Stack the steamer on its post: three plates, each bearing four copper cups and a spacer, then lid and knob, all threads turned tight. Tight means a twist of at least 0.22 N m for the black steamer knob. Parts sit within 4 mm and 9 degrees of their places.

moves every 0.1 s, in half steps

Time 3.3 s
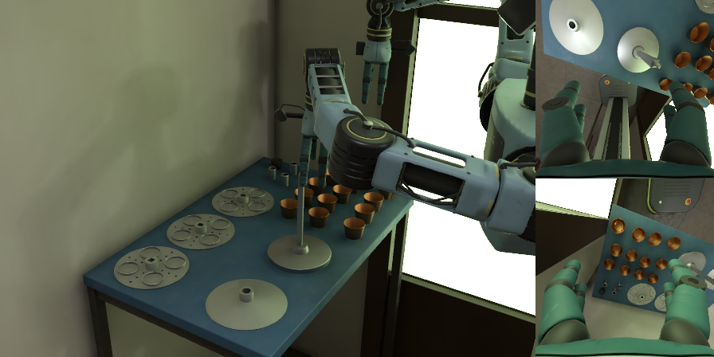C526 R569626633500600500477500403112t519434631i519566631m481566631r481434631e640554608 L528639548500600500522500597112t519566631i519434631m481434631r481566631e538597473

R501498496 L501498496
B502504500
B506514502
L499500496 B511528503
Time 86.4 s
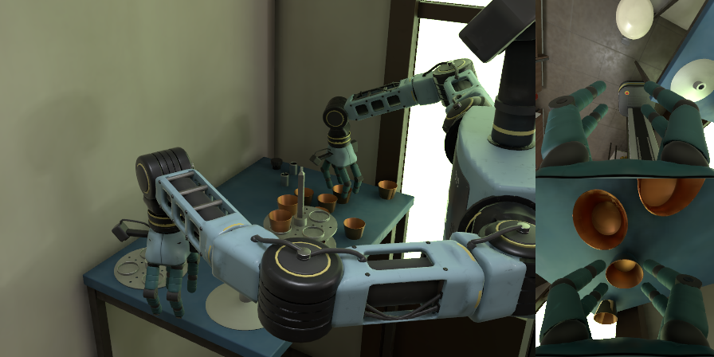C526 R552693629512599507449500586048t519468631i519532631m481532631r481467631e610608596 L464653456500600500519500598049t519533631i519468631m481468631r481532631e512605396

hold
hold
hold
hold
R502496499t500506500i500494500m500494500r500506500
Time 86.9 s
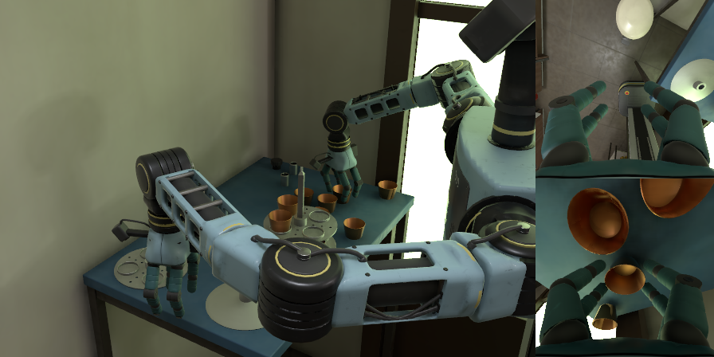C526 R552695629512599507449500586048t519468631i519532631m481532631r481467631e609609596 L464653456500600500519500598049t519533631i519468631m481468631r481532631e512605396

Rt500501500i500498500m500498500r500503500
Rt500505500i500492499m500492499r500508499
R501490498t500504500i500496500m500495500r500505500
R501464498i500496500r500504500
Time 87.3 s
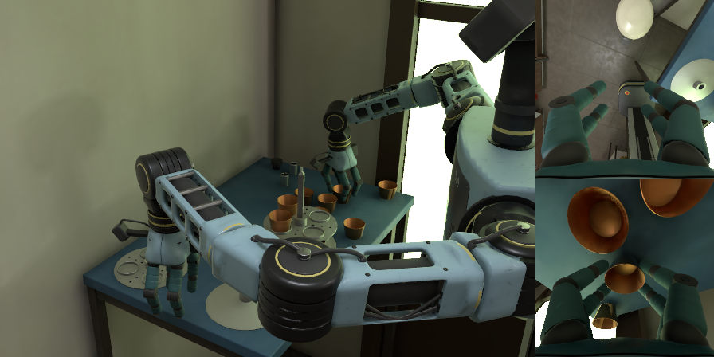C526 R552695629512599507449500586037t519473631i519526630m481526630r481474631e610609596 L464653456500600500519500598049t519533631i519468631m481468631r481532631e512605396

R500432494502498501500t500504501i500496501m500496501r500501501
R499410470500486500500t500501500i500498500m500498500r500502500
R493404441500472500500t500504499i500494498m500493498r500508498e538474493
R487416406501454498500t500507497i500489496m500489496r500513496
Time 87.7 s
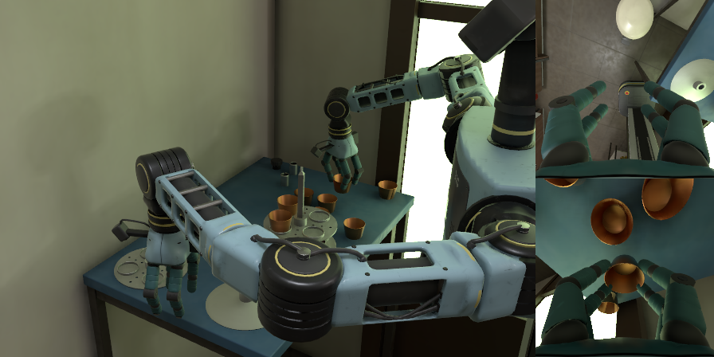C526 R552684626511599508444500583034t519475631i519525631m481524631r481475631e614605595 L464653456500600500519500598049t519533631i519468631m481468631r481532631e512605396

R482432382501442498500t500508497i500488496m500488496r500513496
R480446366501434498500t500507498i500489497
R479452362498430499500
R480454358498428499500
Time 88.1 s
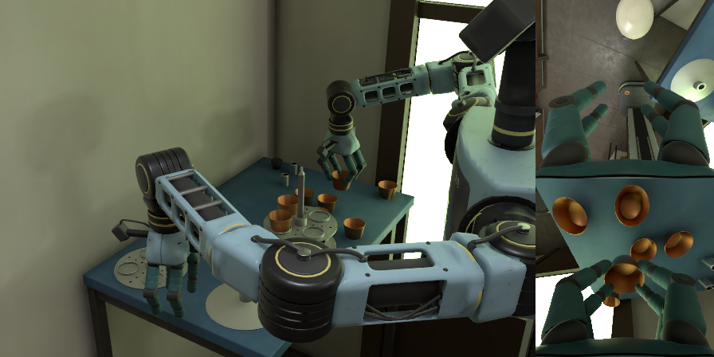C526 R549674607508599512421499561032t519476630i519524630m481523630r481476630e619602593 L464653456500600500519500598049t519533631i519468631m481468631r481532631e512605396

R478456358498426499500
R480462354499426498500
R478470353498426499500
R478480351498428499500
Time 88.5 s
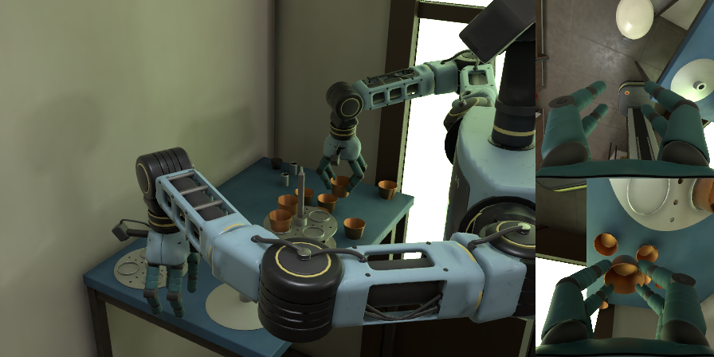C526 R545668585503599514403499526032t519476630i519524630m481523630r481476630e618602594 L464653456500600500519500598049t519533631i519468631m481468631r481532631e511605396

R478488353498428499500
R471492353498426499500
R461496361498424499500
R436498380498424499500
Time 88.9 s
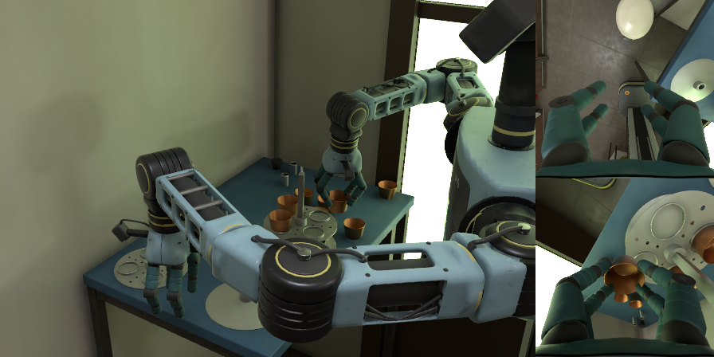C526 R541666563498599514401500486032t519476630i519524630m481523630r481476630e607609596 L464653456500600500519500598049t519533631i519468631m481468631r481532631e511605396

R418502404498428499500e372566495
R422510434500442500500
R441520461499458502500
R467530479499476502500
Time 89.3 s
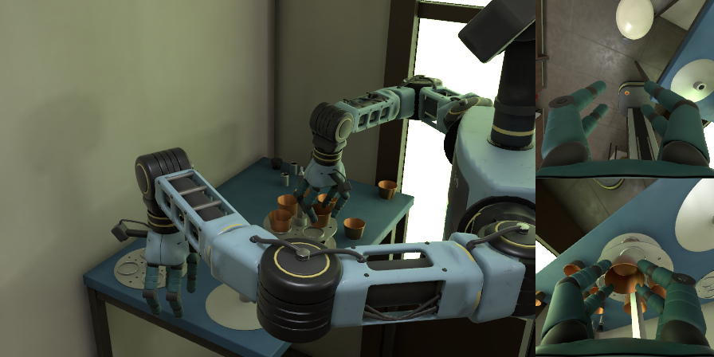C526 R529668551494599513411501454032t519476630i519524630m481523630r481476630e590618595 L464653456500600500519500598049t519533631i519468631m481468631r481532631e512605396

R486536492499488502500
R497528497
hold
hold
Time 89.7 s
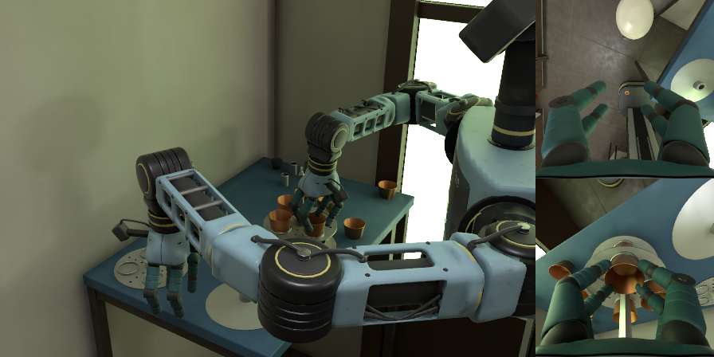C526 R527672550493599512414500449032t519476630i519524630m481523630r481476630e588620594 L464653456500600500519500598049t519533631i519468631m481468631r481532631e512605396

R502502499
hold
hold
Rt500505499i500492498m500492498r500509498
R501500498t500502500i500497500m500497500r500503500
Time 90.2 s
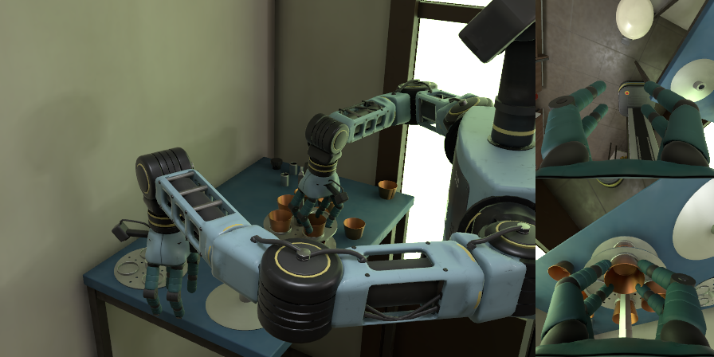C526 R527673550493599512414500449032t519476630i519524630m481523630r481476630e588620594 L464653456500600500519500598049t519533631i519468631m481468631r481532631e512605396

Rt500499500i500501500m500501500r500499500
R501498498t500497500i500503500m500503500r500497500
R502484499t500495500i500505500m500505500r500495500
R506468502500498500500t500493500i500507500m500508500r500493500
R519452518500488500500m500506500
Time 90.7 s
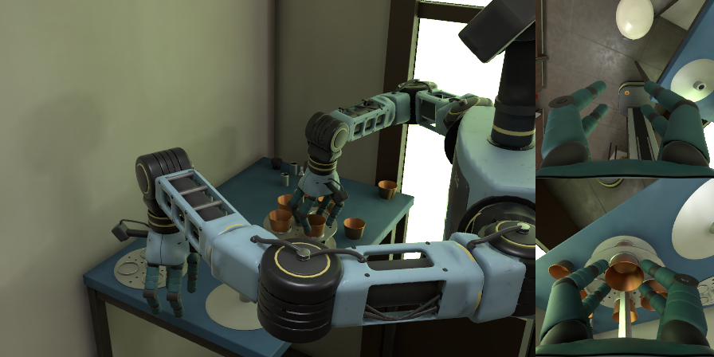C526 R527671550493599512414500449043t519470630i519529631m481529631r481471631e588619594 L464653456500600500519500598049t519533631i519468631m481468631r481532631e512605396

R538448541500474500500t499497500
R563458569500456500500
R583476592500442500500
R597490609502432501500
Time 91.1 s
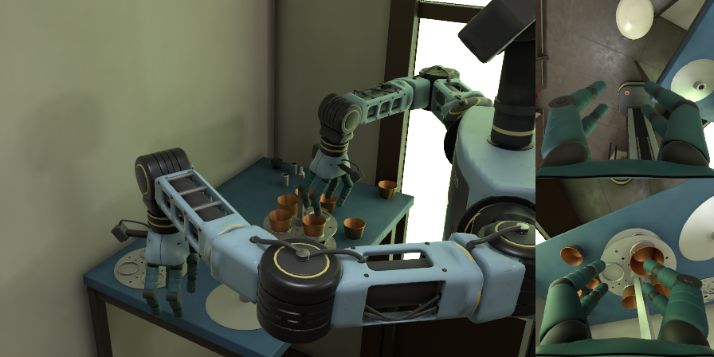C526 R534665559490599510425499434049t518467630i519532631m481532631r481468631e604610596 L464653456500600500519500598049t519533631i519468631m481468631r481532631e512605396

R600502612502428501500e675402453
R593522606502424499500
R583548592502422499500
R564584572502422499500
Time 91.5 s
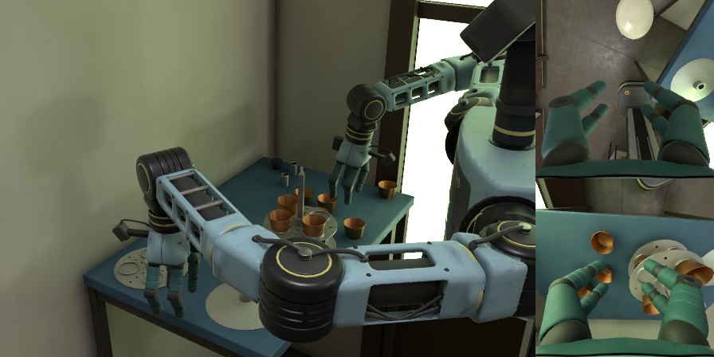C526 R549668576487599505457499410049t518467630i519532631m481532631r481467631e629596589 L464653456500600500519500598049t519533631i519468631m481468631r481532631e511605396

R547610552502424499500
R531612535502434501500
R521598521502446501500
R514564510502466501500
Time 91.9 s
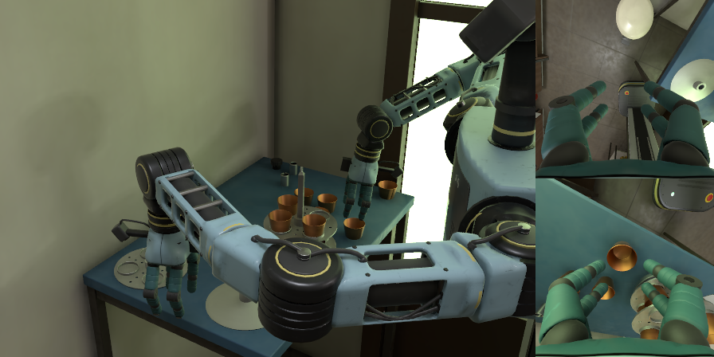C526 R554684583486599500493499400049t518467630i519532631m481532631r481467631e630594588 L464653456500600500519500598049t519533631i519468631m481468631r481532631e511605396

hold
hold
hold
hold
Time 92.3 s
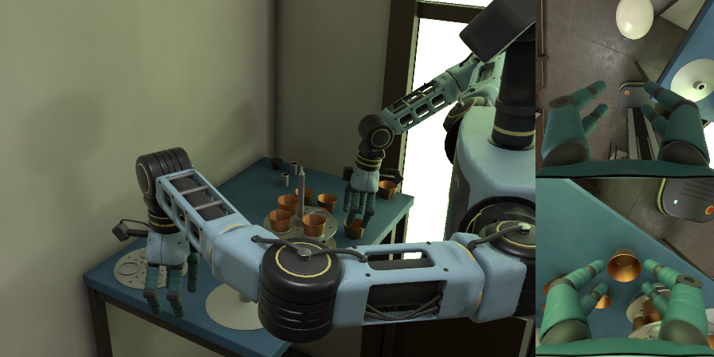C526 R555689584486599500500500400049t518467630i519532631m481532631r481467631e629595589 L464653456500600500519500598049t519533631i519468631m481468631r481532631e511605396

hold
R501512498
R501526498
R501536498
R501536496500498500500
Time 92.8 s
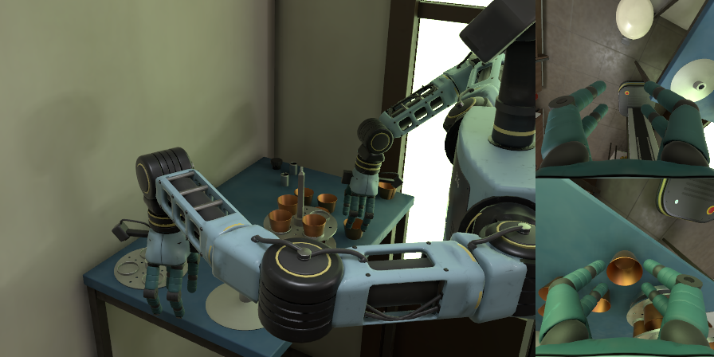C526 R555692584486599500500500400049t518467630i519532631m481532631r481467631e627596590 L464653456500600500519500598049t519533631i519468631m481468631r481532631e511605396

R501526496
R501514496
hold
hold
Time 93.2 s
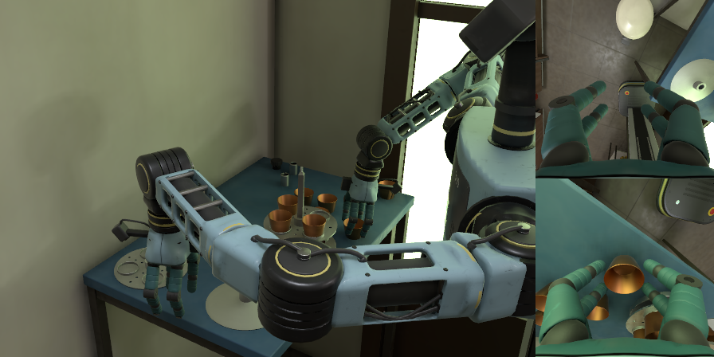C526 R555695584486599500501500400049t518467630i519532631m481532631r481467631e626597590 L464653456500600500519500598049t519533631i519468631m481468631r481532631e511605396

hold
Rt500505500i500495500m500494500r500506500
R501496498t500501500i500498500m500498500r500502500
Rt500504500i500493499m500493499r500507499
R501490498t500504500i500496500m500496500r500505500
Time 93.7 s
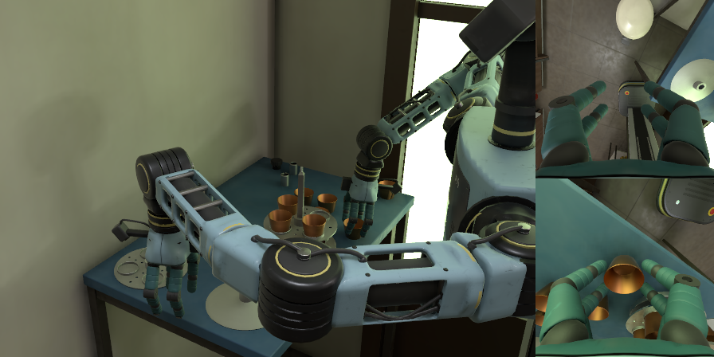C526 R555695583486599500501500400043t518470630i519529630m481529631r481471631e626597590 L464653456500600500519500598049t519533631i519468631m481468631r481532631e511605396

R502464499t500504501i500496501m500496501
R501430498t500504501i500497501m500496501r500504501e532486483
R492396491500490500500t500504500i500501500m500496500r500501500
R479378479501476498500t500502499i500497499m500497499r500503499
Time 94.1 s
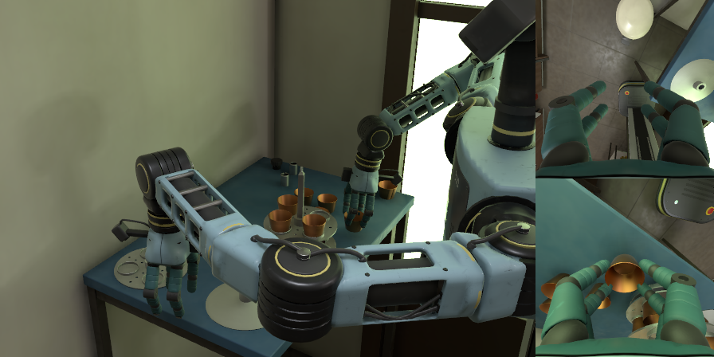C526 R555687583486599500502500400036t518474631i519527631m481525631r481474631e629595588 L464653456500600500519500598049t519533631i519468631m481468631r481532631e511605396

R451386460501458498500t500504499i500491498m500492498r500508498
R425404446500446500500t500507498i500486497m500487496r500513497
R401430434500438500500t500508498m500487496r500513497
R391452433500438500500i500488497
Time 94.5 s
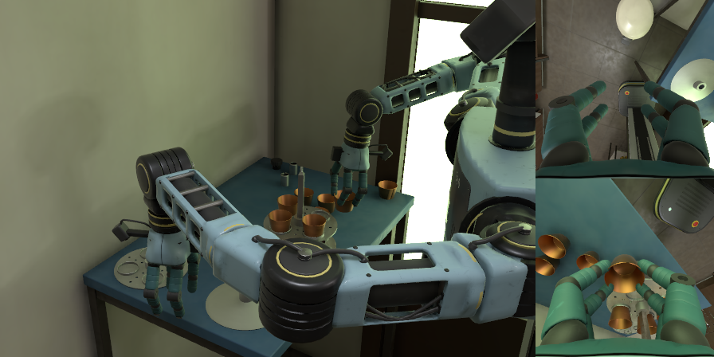C526 R545671577487599497526500404033t518475631i519524631m481524631r481476631e626597590 L464653456500600500519500598049t519533631i519468631m481468631r481532631e511605396

R407476442500448500500
R434500457499462502500
R464520472499478502500
R486532485499488502500
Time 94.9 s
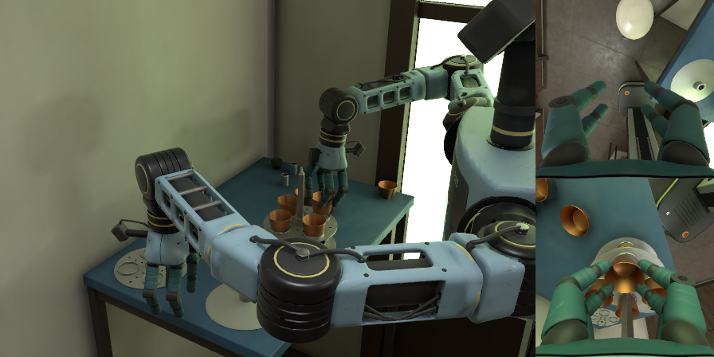C526 R533669569488599493549500413033t518475631i519524631m481523631r481476631e612606595 L464653456500600500519500598049t519533631i519468631m481468631r481532631e511605396

R496526493
hold
hold
hold
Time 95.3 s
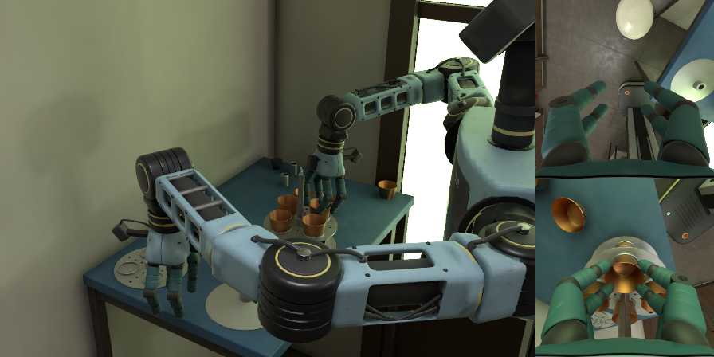C526 R532673568488599493551500414033t518475631i519524631m481523631r481476631e611607595 L464653456500600500519500598049t519533631i519468631m481468631r481532631e512605396

R502500499
hold
Rt500506499i500491498m500491498r500509498
R501500498t500502499i500497499m500497499r500503499
Rt500499500i500501500m500501500r500499500
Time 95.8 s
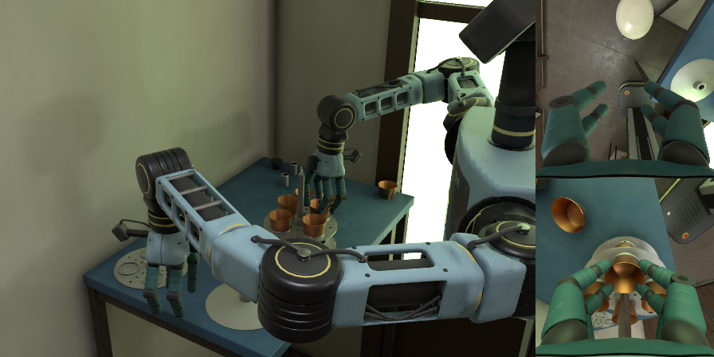C526 R532673568488599493551500414034t519475631i519525631m481524631r481476631e611607595 L464653456500600500519500598049t519533631i519468631m481468631r481532631e512605396

R501502498t500497500i500503500m500503500r500497500
R502498499t500495500i500505500m500505500r500495500
R502486499t500493500i500507500m500508500r500492500
R501468502t500495500m500506500r500494500
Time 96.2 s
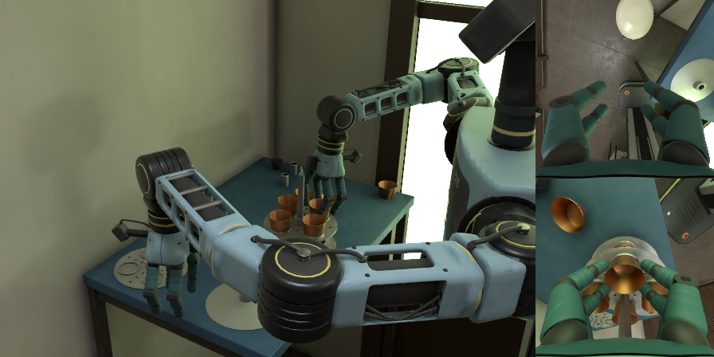C526 R532673568488599493551500414044t519470631i519530631m481529631r481471631e611607595 L464653456500600500519500598049t519533631i519468631m481468631r481532631e512605396

R496452520504494493500t500498500i500503500
R491446543508488486500r500499500
R482458578516480476500
R478476608523472467500
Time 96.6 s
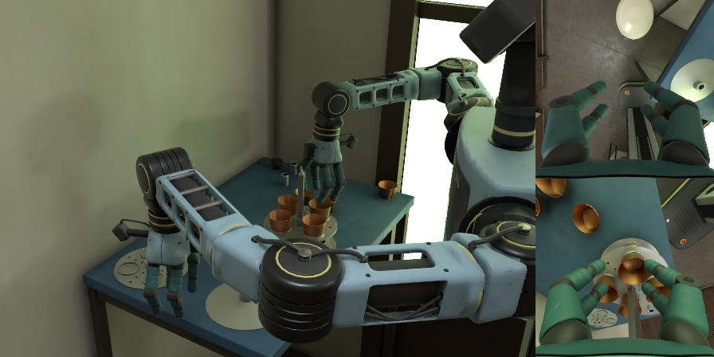C526 R531666574494600496555500416049t519467631i519532631m481532631r481468631e608608596 L464653456500600500519500598049t519533631i519468631m481468631r481532631e512605396

R471492629531468461500
R471504636533464460500
R473516638537464461500e412536494
R473524636539464462500
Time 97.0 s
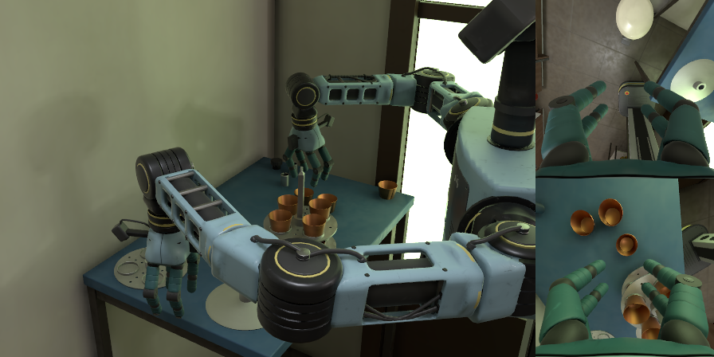C526 R526666595513598512569499428049t519467631i519532631m481532631r481468631e595614596 L464653456500600500519500598049t519533631i519468631m481468631r481532631e512605396

R474534634542464465500
R474540632546462466500
R474544632547462470500
R475546630549462471500
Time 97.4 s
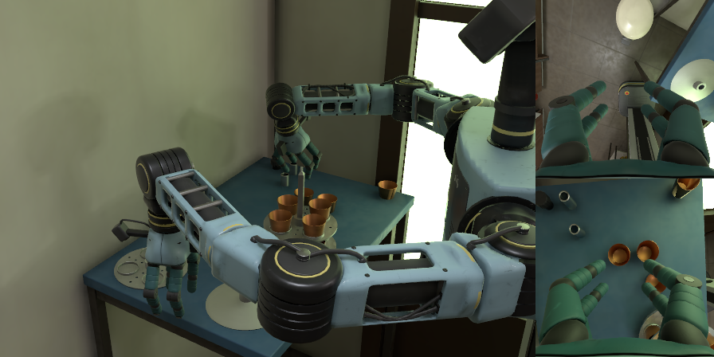C526 R522671617526590535582499443049t519468631i519532631m481532631r481468631e584618593 L464653456500600500519500598049t519533631i519468631m481468631r481532631e512605396

R475546630547462475500
R478546629549462477500
R478546627548462479500
R480544621549464482500
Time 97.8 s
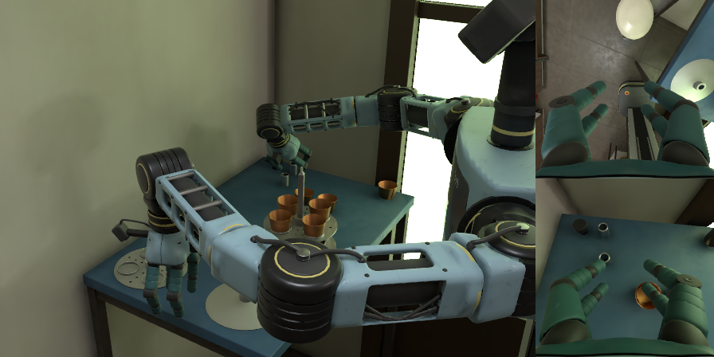C526 R517679638528575560591499459049t519468631i519532631m481532631r481468631e577623590 L464653456500600500519500598049t519533631i519468631m481468631r481532631e512605396

R481538605544468486500
R485528583536472490500
R491516551
R496508526513488498500
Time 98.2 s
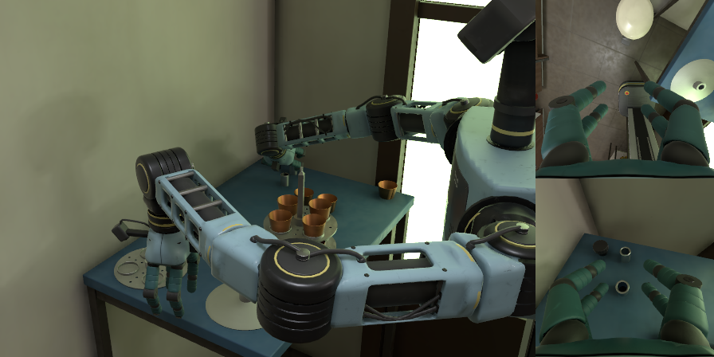C526 R514684653522560577596499472049t519468631i519532631m481532631r481468631e571627587 L464653456500600500519500598049t519533631i519468631m481468631r481532631e512605396

R500502508
hold
hold
hold
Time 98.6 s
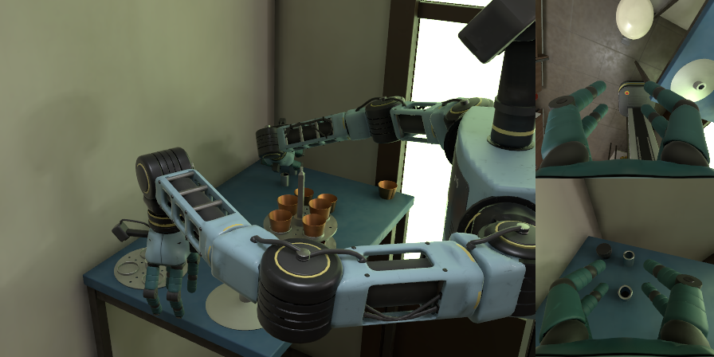C526 R514684654521558579597500475049t519468631i519532631m481532631r481468631e571627587 L464653456500600500519500598049t519533631i519468631m481468631r481532631e512605396

R503514497t500502500i500496500m500496500r500504500
R503528497t500511499i500483497m500483497r500517497
R501540496t500504499i500494499m500494499r500506499
R501540496t500514497i500480495m500480495r500520495
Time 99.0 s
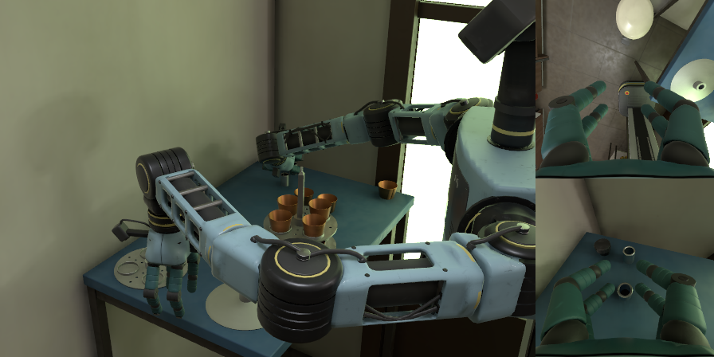C526 R514689655521557579597500475032t519474630i519523629m481523629r481478630e570629586 L464653456500600500519500598049t519533631i519468631m481468631r481532631e512605396

R501528496t500498501i500505501m500505501r500494501
Ri500508502m500508502r500492502
R503506497t500493502m500511503r500489503
Rm500505501r500495501
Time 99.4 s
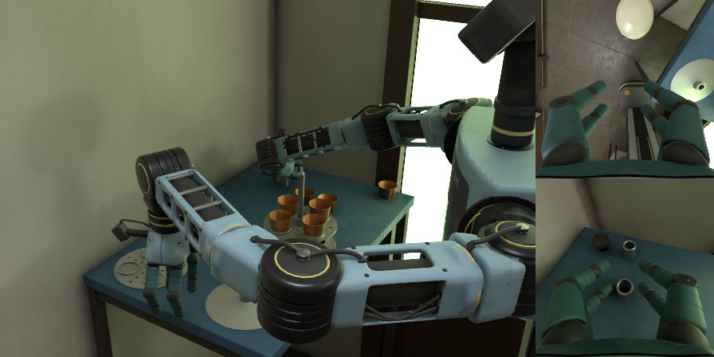C526 R514692654521557579597500475038t519473631i519527631m481528631r481472631e569631584 L464653456500600500519500598049t519533631i519468631m481468631r481532631e512605396

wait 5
R503496497
hold
hold
R501496496
hold
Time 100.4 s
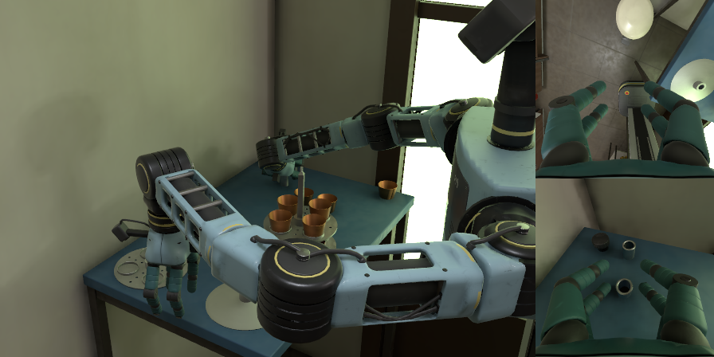C526 R514692654521557579597500475040t519472631i519528631m481528631r481472631e569630584 L464653456500600500519500598049t519533631i519468631m481468631r481532631e512605396

hold
Rm500491500r500509500
hold
Rm500491500r500509500
Rm500493500r500507500
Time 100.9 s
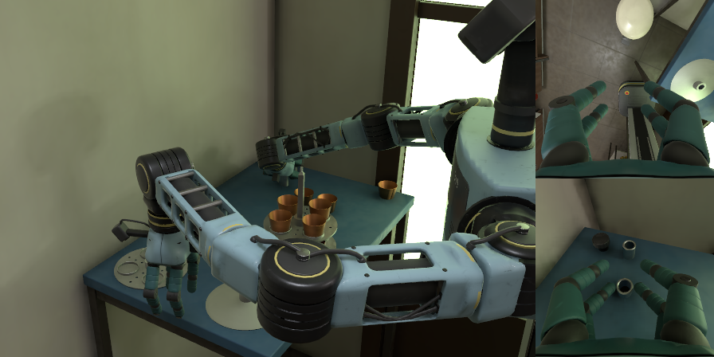C526 R514692654521557579597500475040t519472631i519528631m481520631r481480631e569630584 L464653456500600500519500598049t519533631i519468631m481468631r481532631e512605396

Rm500495500r500505500
Rm500494500r500507499
Rm500491499r500510498
Rm500489498r500511498
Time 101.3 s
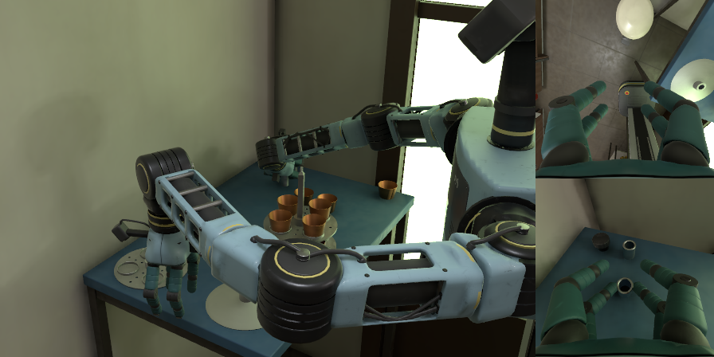C526 R514692654521557579597500475040t519472631i519528631m481518633r481482632e569630584 L464653456500600500519500598049t519533631i519468631m481468631r481532631e512605396

Rm500487497r500512497
Rm500486495r500514495
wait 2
R502464499
R504430495
R505398476502498501500
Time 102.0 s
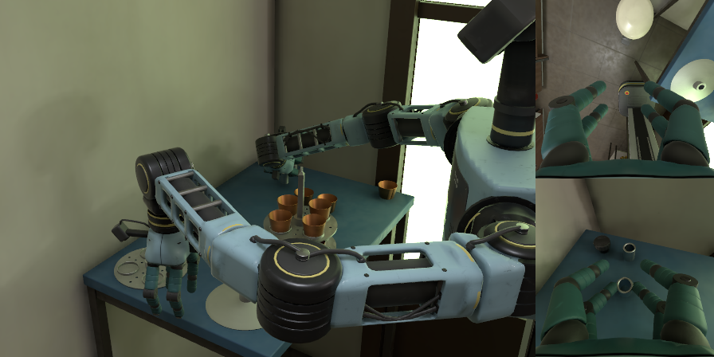C526 R514688654521558579597500475040t519472631i519528631m481518632r481482632e571629586 L464653456500600500519500598049t519533631i519468631m481468631r481532631e512605396

R507386450502496501500
R508390419500494500500e551450532
R509400396500492500500
R511408382501492498500
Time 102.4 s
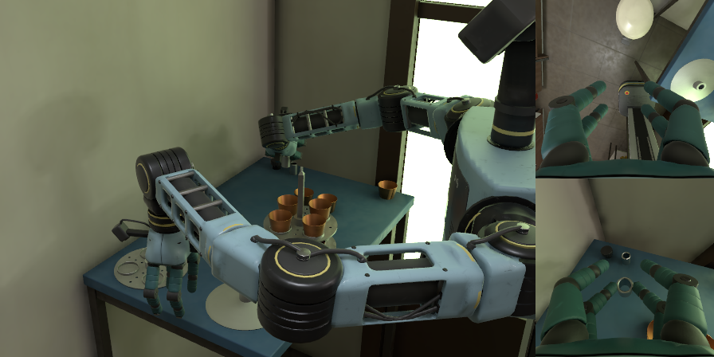C526 R514671644517557580598501478040t519472631i519528631m481518632r481482632e579621592 L464653456500600500519500598049t519533631i519468631m481468631r481532631e512605396

R511414376501492498500
R511414374501492498500
R511416374500492500500
R510422384501492498500
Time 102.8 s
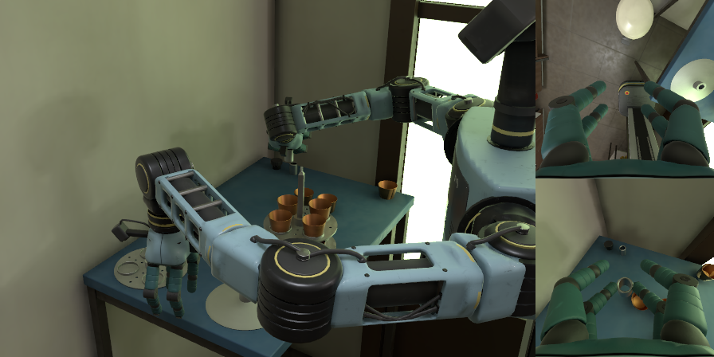C526 R516658625513557581599501484040t519472631i519528631m481518632r481482632e584617594 L464653456500600500519500598049t519533631i519468631m481468631r481532631e512605396

R507430394501494498500e487472500
R505436401499494498500
R504438403498494499500
R507436402498494499500e465380485
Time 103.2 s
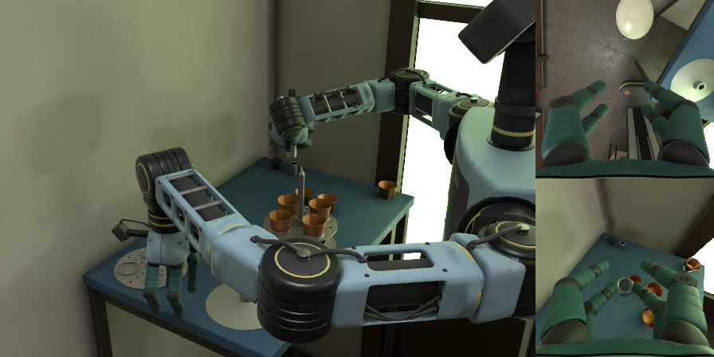C526 R517648609509557581599500489040t519472631i519528631m481518632r481482632e583611594 L464653456500600500519500598049t519533631i519468631m481468631r481532631e512605396

R509430396500494500500e463360476
R515422390501494498500e463356464
R517420382501494498500e462364453
R517424376501494498500e459376442
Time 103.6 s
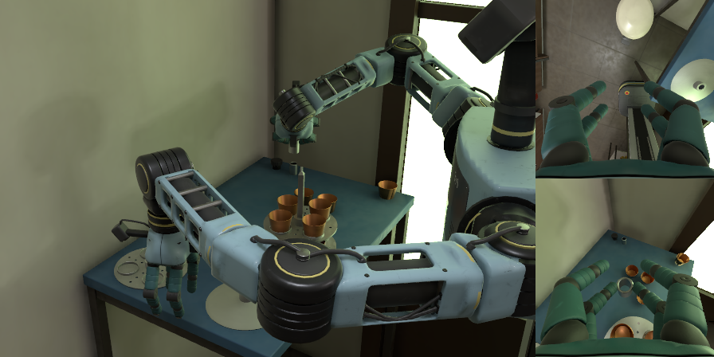C526 R518637592504557582600501494040t519472631i519528631m481518632r481482632e577591590 L464653456500600500519500598049t519533631i519468631m481468631r481532631e512605396

R515438369501494498500e451390433
R513456362501492498500e443408426
R512480372499492498500e443428426
R509504394498492499500e448446432
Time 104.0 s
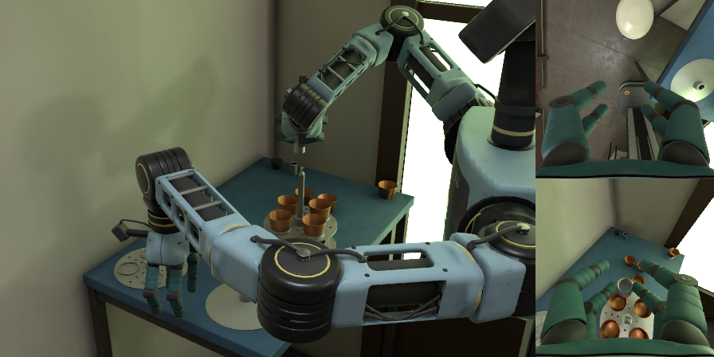C526 R520629572501557582600500499040t519472631i519528631m481518632r481482632e570575579 L464653456500600500519500598049t519533631i519468631m481468631r481532631e512605396

R507514429e461464449
R505514462e476480468
hold
R504502495
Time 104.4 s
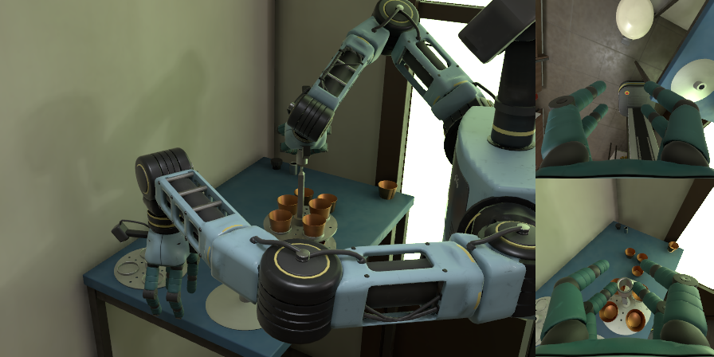C526 R520631563499557582600500501040t519472631i519528631m481518632r481482632e565571573 L464653456500600500519500598049t519533631i519468631m481468631r481532631e512605396

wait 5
R502500501
hold
hold
hold
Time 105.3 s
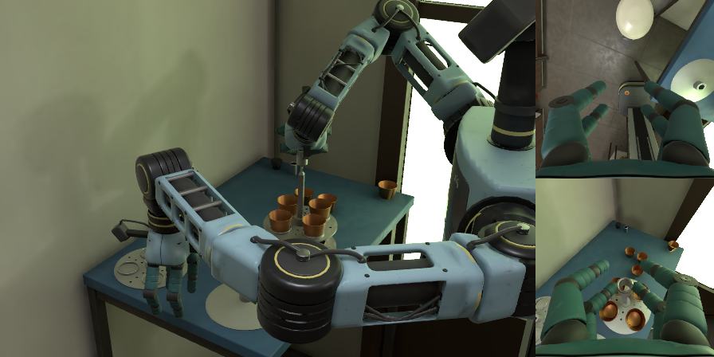C526 R520632563499557582600500501040t519472631i519528631m481518632r481482632e566571573 L464653456500600500519500598049t519533631i519468631m481468631r481532631e512605396

R502512499
R502522499
R503532497
R501538496
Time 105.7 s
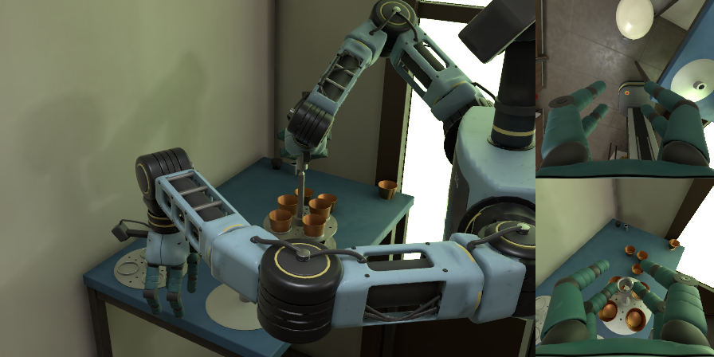C526 R520635563499557582600500501040t519472631i519528631m481518632r481482632e564572573 L464653456500600500519500598049t519533631i519468631m481468631r481532631e512605396

R501544498
R502556499
R502580499
R502602499
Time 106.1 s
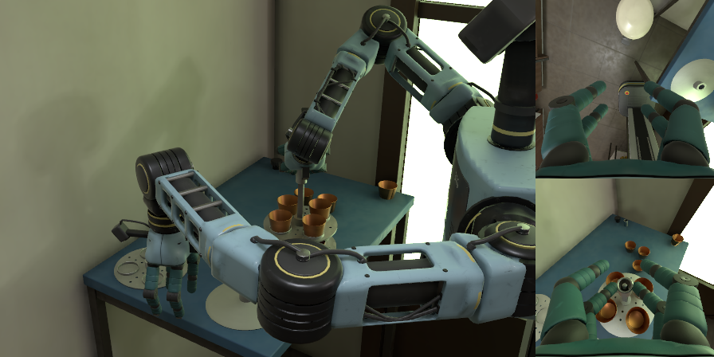C526 R520645563499557582600500501040t519472631i519528631m481518632r481482632e560575572 L464653456500600500519500598049t519533631i519468631m481468631r481532631e512605396

R502614499e448550484
R502612499e451550483
R502590499
R504566499
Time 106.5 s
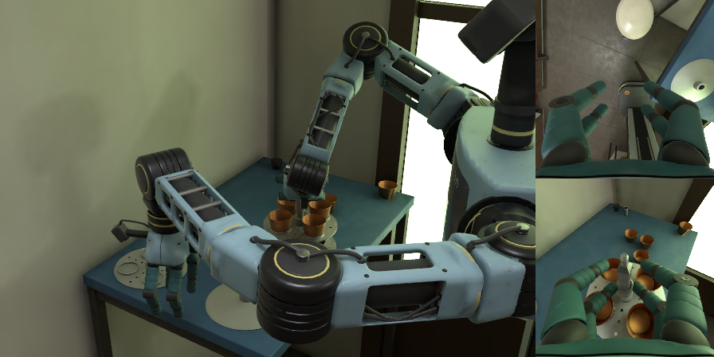C526 R520661563500557582600500501040t519472631i519528631m481518632r481482632e553583569 L464653456500600500519500598049t519533631i519468631m481468631r481532631e512605396

R504538499
hold
hold
hold
hold
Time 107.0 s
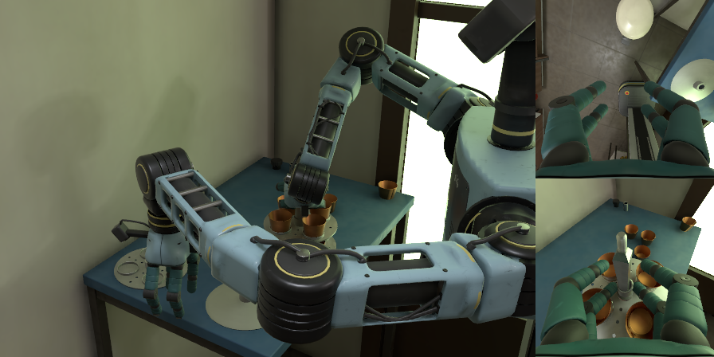C526 R520665563499557582600500501040t519472631i519528631m481518632r481482632e551585569 L464653456500600500519500598049t519533631i519468631m481468631r481532631e512605396

R502500499m500499499r500501499
R502502501m500501500r500501500
R502502499501500498500t500498500i500502500m500502500r500498500
R502498494t500495500i500505500m500504500r500496500
R502480471t500492500i500508500m500513499r500486499
